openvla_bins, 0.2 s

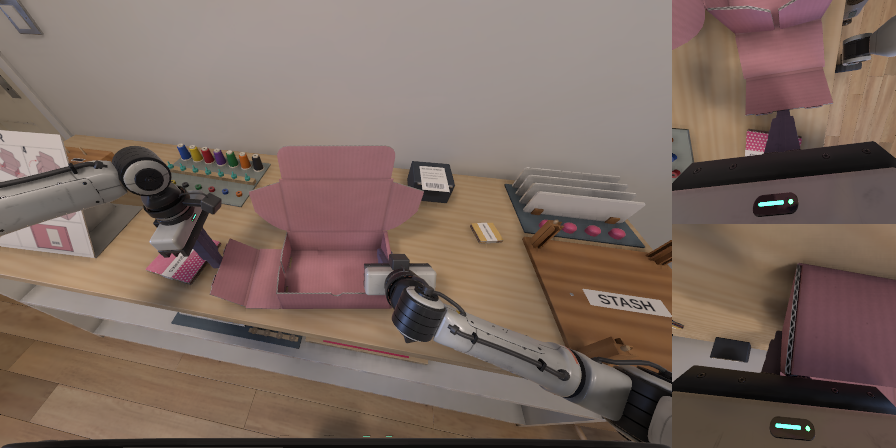R 121 76 612, 0 -21 98, -100 1 1, 9. L -274 88 568, 8 65 75, 0 75 -66, 0. Base. Head 0 49. Camera 539, 0 -66 -75

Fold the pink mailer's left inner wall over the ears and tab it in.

128 128 128 128 128 128 0 139 125 125 128 150 110 0 128 128 128 128 128
